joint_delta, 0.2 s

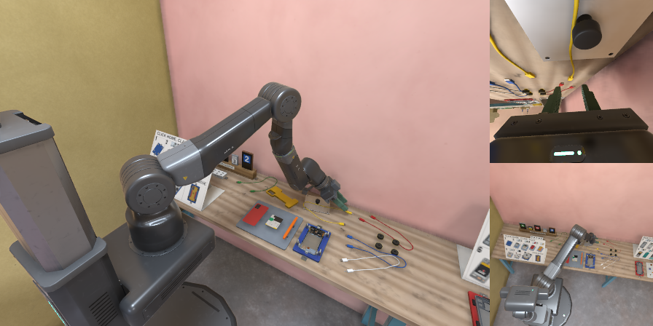R joints 27 76 74 -104 35 -39, 651 -416 44, 23 -74 -64, 96 30 0, 40. Torso joints 439. Base. Camera -228 -478 711, 72 45 -52, 54 -84 2

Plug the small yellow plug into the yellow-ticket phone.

R508516479502493491487 B500500500
